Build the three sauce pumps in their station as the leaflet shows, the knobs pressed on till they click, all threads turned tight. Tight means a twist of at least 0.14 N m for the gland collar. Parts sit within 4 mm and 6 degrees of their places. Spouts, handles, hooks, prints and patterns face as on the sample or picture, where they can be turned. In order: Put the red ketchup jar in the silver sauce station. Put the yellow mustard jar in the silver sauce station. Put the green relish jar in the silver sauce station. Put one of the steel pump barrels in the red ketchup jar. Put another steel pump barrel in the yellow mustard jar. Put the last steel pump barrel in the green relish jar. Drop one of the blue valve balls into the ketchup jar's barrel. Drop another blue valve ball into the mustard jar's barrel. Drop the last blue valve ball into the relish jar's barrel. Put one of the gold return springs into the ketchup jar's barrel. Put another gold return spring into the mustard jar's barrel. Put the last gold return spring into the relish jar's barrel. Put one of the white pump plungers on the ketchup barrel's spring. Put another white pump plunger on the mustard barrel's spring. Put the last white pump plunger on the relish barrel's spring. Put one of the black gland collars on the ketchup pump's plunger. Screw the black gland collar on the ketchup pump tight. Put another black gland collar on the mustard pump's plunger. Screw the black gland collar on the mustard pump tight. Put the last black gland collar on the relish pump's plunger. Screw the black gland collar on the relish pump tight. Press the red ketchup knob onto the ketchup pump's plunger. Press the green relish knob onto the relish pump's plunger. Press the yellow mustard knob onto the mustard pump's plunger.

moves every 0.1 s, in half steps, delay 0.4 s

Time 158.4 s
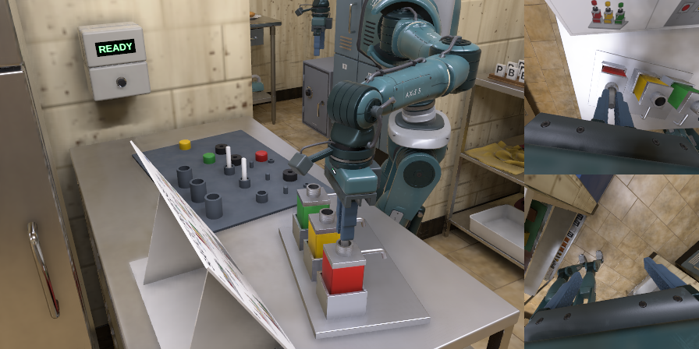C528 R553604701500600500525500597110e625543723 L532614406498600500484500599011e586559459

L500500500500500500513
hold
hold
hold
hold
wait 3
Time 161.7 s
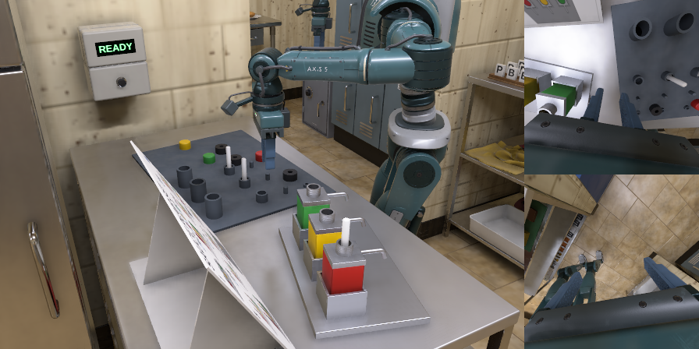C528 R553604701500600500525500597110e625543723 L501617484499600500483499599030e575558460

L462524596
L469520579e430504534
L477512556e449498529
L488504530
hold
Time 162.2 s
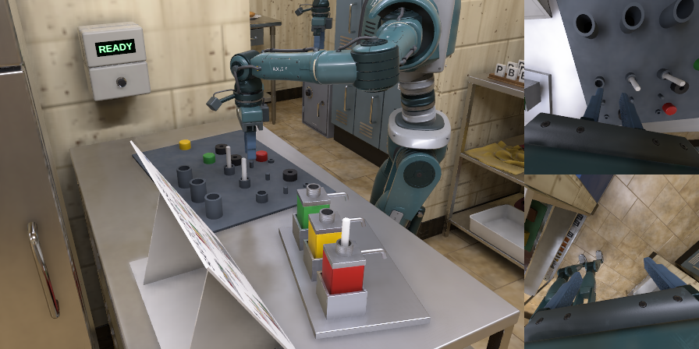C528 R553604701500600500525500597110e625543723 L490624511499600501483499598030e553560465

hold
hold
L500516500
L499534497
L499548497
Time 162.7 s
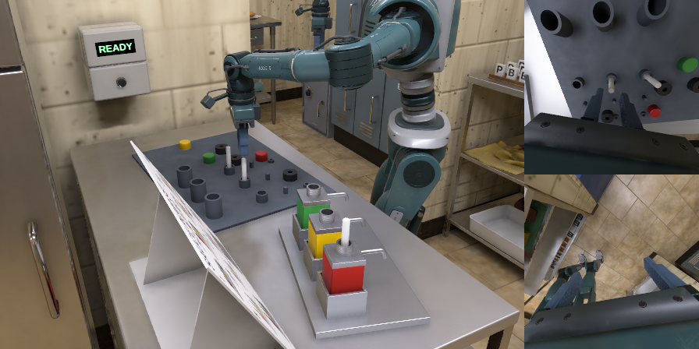C528 R553604701500600500525500597110e625543723 L486626521499600501482499598030e542560471

L500550500
L502540501
L501526498
L500512500
hold
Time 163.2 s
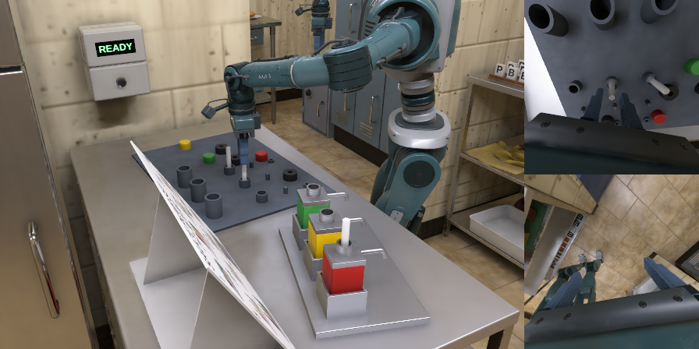C528 R553604701500600500525500597110e625543723 L486634521499600501483499598030e541562472

hold
L500500500500500500479
hold
hold
hold
hold
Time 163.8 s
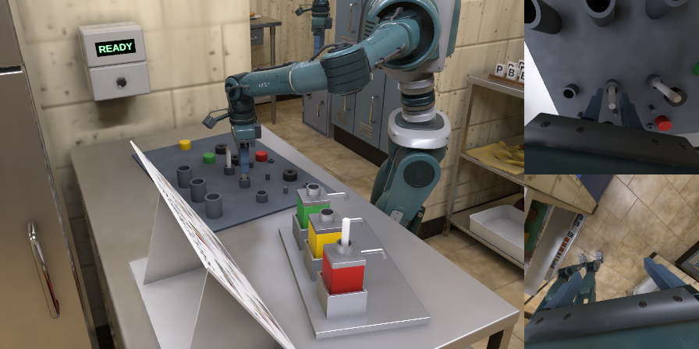C528 R553604701500600500525500597110e625543723 L486639521499600501483499598030e540563472

hold
L500500500500500500497
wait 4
L500476500
L501450498
L505430487
L512426470
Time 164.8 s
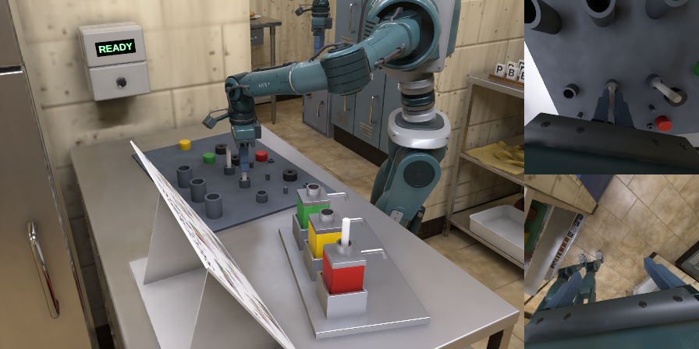C528 R553604701500600500525500597110e625543723 L486639521499600501482499598011e540563472

L526432446
L537444422
L543454409
L542458406
L542458406
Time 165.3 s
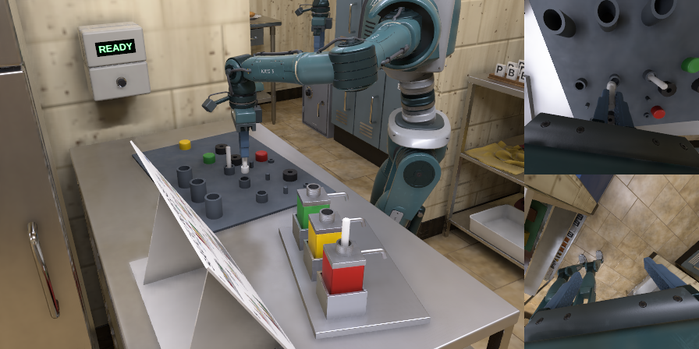C528 R553604701500600500525500597110e625543723 L487626518499600501483499598011e545560470

L544460406
L544460406498502499500e574506487
L544460406e567508492
L544460406e561510498
L543460405e556506499
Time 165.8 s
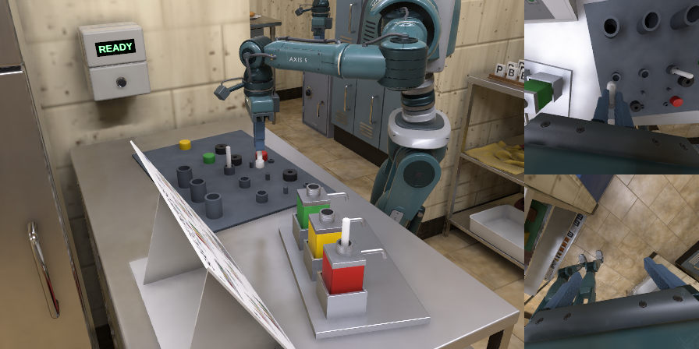C528 R553604701500600500525500597110e625543723 L498612495498600501483498598011e566558461

L544468403e546504501
L544478403e540504502
L546492402
L547504400
L547514400
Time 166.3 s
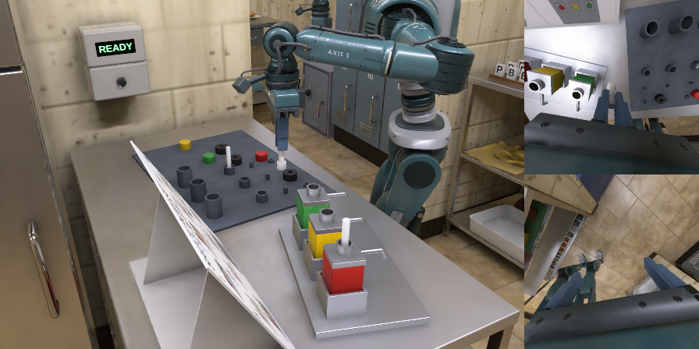C528 R553604701500600500525500597110e625543723 L510602470498600501484499599011e584560459

L544514406
L535512423
L524510445
L514506471
Le500504500
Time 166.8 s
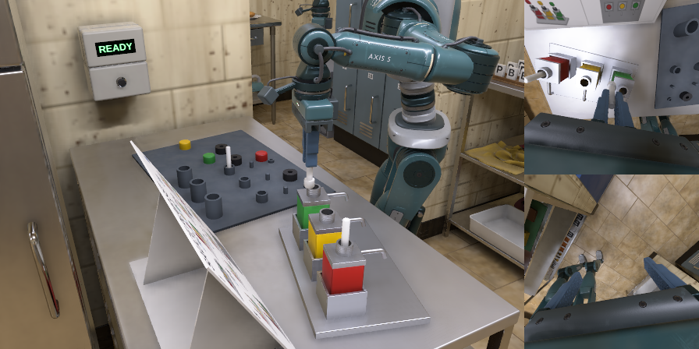C528 R553604701500600500525500597110e625543723 L523600443498600501484499599011e595560460

hold
hold
hold
hold
L500500500
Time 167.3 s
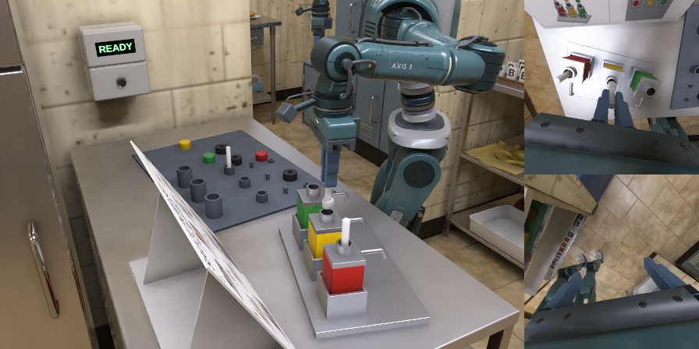C528 R553604701500600500525500597110e625543723 L529603431498600501484499599011e597560461

L498504499
L499508497
L498512499
L500512500
L500512500
L500512500
L500512500
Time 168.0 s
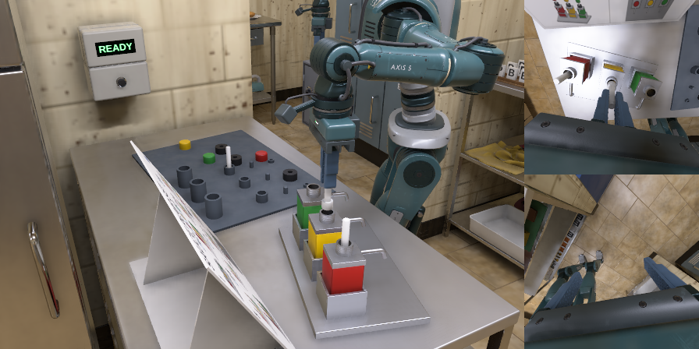C528 R553604701500600500525500597110e625543723 L528603431498600500484499599011e597560460

L500510500
L500510500
L500512500
L500512500
L500512500
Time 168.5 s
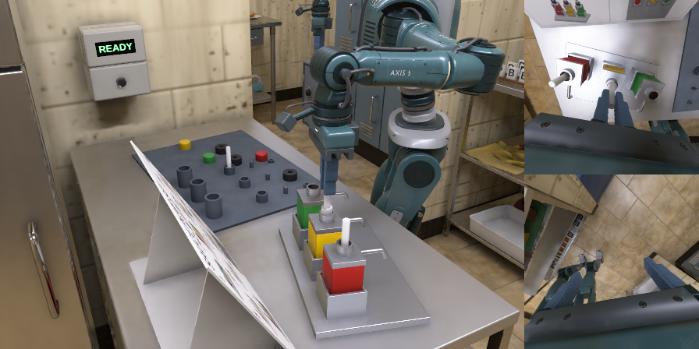C528 R553604701500600500525500597110e625543723 L528607431498600500484499599011e597561461

L500512500
L500510500
L500510500
L500512500
L500512500
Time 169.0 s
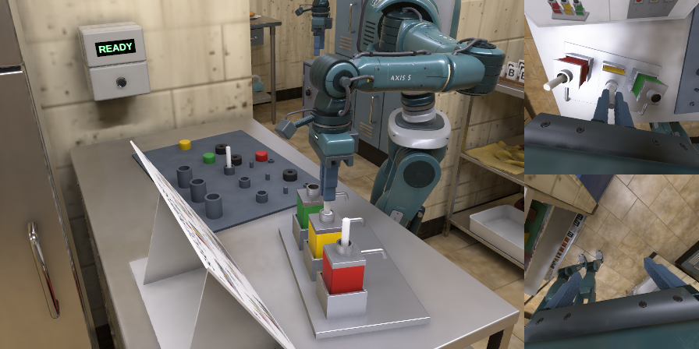C528 R553604701500600500525500597110e625543723 L528610431498600500484499599011e597561461

L500512500
L500510500
L500506500
hold
L500504500
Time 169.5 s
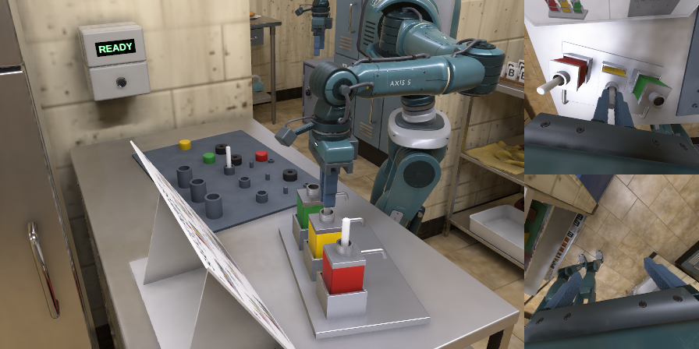C528 R553604701500600500525500597110e625543723 L528613431498600500484499599011e598561461

hold
L500500500
hold
hold
hold
L500500500500500500513
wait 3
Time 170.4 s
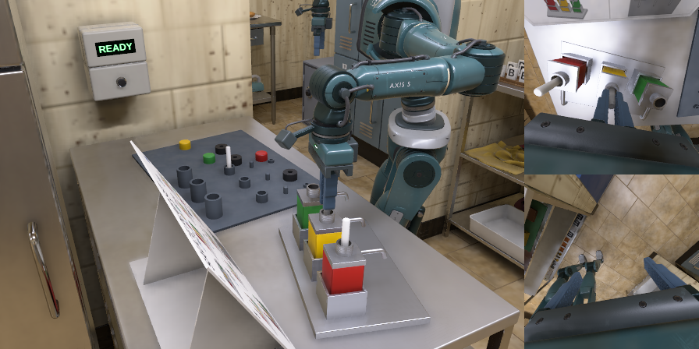C528 R553604701500600500525500597110e625543723 L528614431498600500484499599011e598561461

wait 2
L500476500
L499452502
L494442510
L487446523500500500506
L476468546
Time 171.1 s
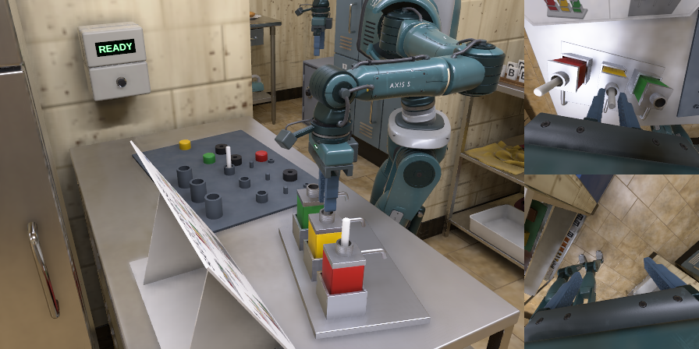C528 R553604701500600500525500597110e625543723 L528614431498600500484499599024e598561461

L467492571
L457512588
L453522595e471508498
L454526598
L452524597
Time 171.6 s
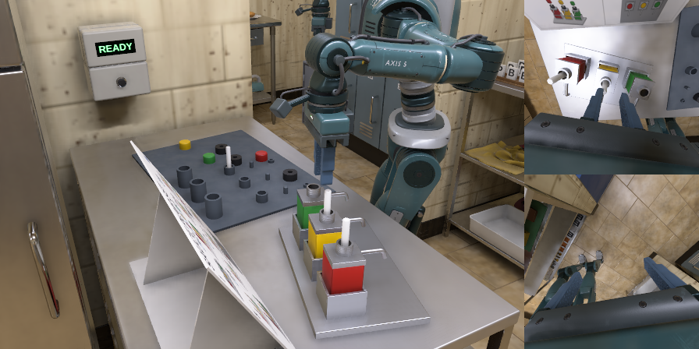C528 R553604701500600500525500597110e625543723 L526602436498600500484499599030e596559460

L454524598
L453524600
L453524600
L452526597
L452524597
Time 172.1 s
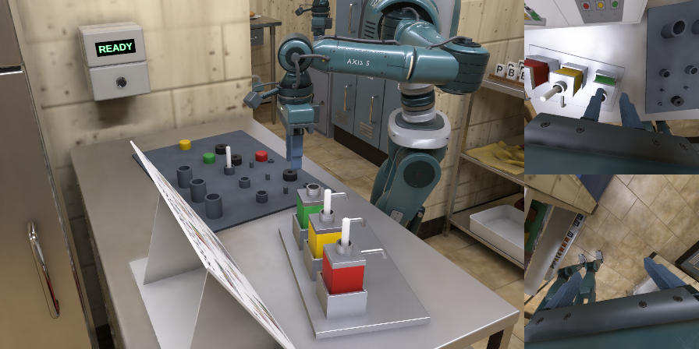C528 R553604701500600500525500597110e625543723 L513606461499600500484500599030e589560459

L452524597
L452524597502498501500
L455524596
L455524596
L452524597
